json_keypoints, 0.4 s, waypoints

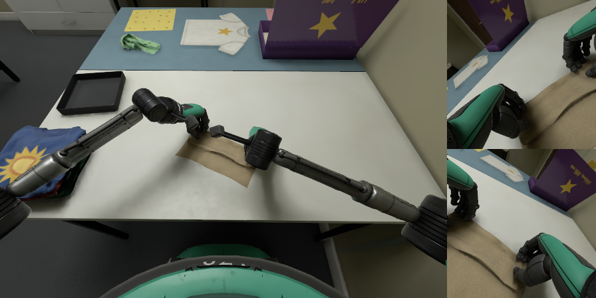R 429 -79 801, 5 10 -99, 93 -36 1, 16, tips 15 31 125, 21 62 126, 4 62 125, -13 63 122, -28 65 109. L 504 77 800, -6 -11 -99, -84 54 -1, 16, tips 15 -31 124, 21 -62 125, 4 -62 125, -12 -62 122, -28 -65 109. Base. Head 0 51. Camera 121 0 1298, 54 0 -84, 0 -100 0
{"right": {"points": [422.7, -91.1, 920.3, 411.9, -72.3, 800.9, 445.2, -85.0, 801.2], "thumb": [14.8, 31.2, 124.5], "index": [21.2, 61.6, 125.5], "middle": [4.0, 62.0, 125.4], "ring": [-12.7, 62.5, 121.6], "little": [-27.7, 64.9, 109.4]}, "left": {"points": [511.5, 90.1, 919.1, 489.2, 86.2, 799.9, 519.2, 66.9, 800.3], "thumb": [15.0, -31.3, 124.0], "index": [21.2, -61.9, 125.2], "middle": [3.8, -62.1, 125.5], "ring": [-12.5, -62.5, 122.0], "little": [-27.6, -65.0, 109.4]}, "base": [0.0, 0.0, 0.000], "head": [0.001, 0.892]}

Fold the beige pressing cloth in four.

{"right": {"points": [423.3, -92.0, 913.3, 412.5, -73.1, 793.9, 445.8, -85.9, 794.2], "index": [21.2, 61.8, 125.6], "middle": [4.1, 61.9, 125.4], "little": [-27.6, 64.8, 109.4]}, "left": {"points": [511.8, 89.5, 912.6, 489.4, 85.6, 793.4, 519.8, 66.2, 793.7], "thumb": [15.1, -31.0, 124.1], "index": [21.2, -62.1, 125.2], "middle": [4.3, -62.1, 125.4], "ring": [-12.5, -63.2, 122.0], "little": [-27.5, -64.9, 109.4]}, "base": [0.0, 0.1, 0.000], "head": [0.001, 0.891]}
